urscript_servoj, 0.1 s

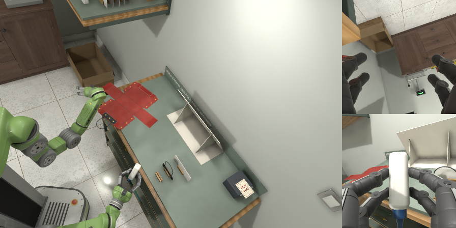R joints -12 -7 67 62 91 -76 70, 578 130 995, 34 94 -3, 92 -34 -20, 25, tips 19 -20 146, 18 20 146, -18 21 146, -18 -20 147. L joints 58 3 58 71 -2 -131 -17, 183 706 890, -50 59 -63, -86 -41 29, 101, tips 18 59 147, 18 -59 147, -18 -59 147, -18 59 147. Torso joints 506. Base. Camera 620 -268 2108, 9 58 -81, 99 5 15
servoj([-0.2162, -0.1249, 1.1759, 1.0807, 1.5914, -1.3201, 1.2214]) # right
rq_move(205) # right
set_thumb([0.019, -0.020, 0.146]) # right
set_index([0.018, 0.020, 0.146]) # right
set_middle([-0.018, 0.021, 0.146]) # right
set_ring([-0.018, -0.020, 0.147]) # right
servoj([1.0063, 0.0465, 1.0139, 1.2413, -0.0306, -2.2917, -0.2979]) # left
rq_move(50) # left
set_thumb([0.018, 0.059, 0.147]) # left
set_index([0.018, -0.059, 0.147]) # left
set_middle([-0.018, -0.059, 0.147]) # left
set_ring([-0.018, 0.059, 0.147]) # left
set_torso([0.506])
set_base([0.000, 0.000, 0.0000])

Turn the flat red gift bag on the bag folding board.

servoj([-0.2156, -0.1257, 1.1756, 1.0815, 1.5929, -1.3206, 1.2203]) # right
rq_move(235) # right
set_thumb([0.019, -0.008, 0.141]) # right
set_index([0.018, 0.003, 0.140]) # right
set_middle([-0.018, 0.005, 0.141]) # right
set_ring([-0.018, -0.004, 0.141]) # right
servoj([0.9868, 0.2337, 0.9664, 1.0535, 0.0652, -2.2838, -0.3451]) # left
rq_move(49) # left
set_middle([-0.018, -0.058, 0.147]) # left
set_ring([-0.018, 0.058, 0.147]) # left
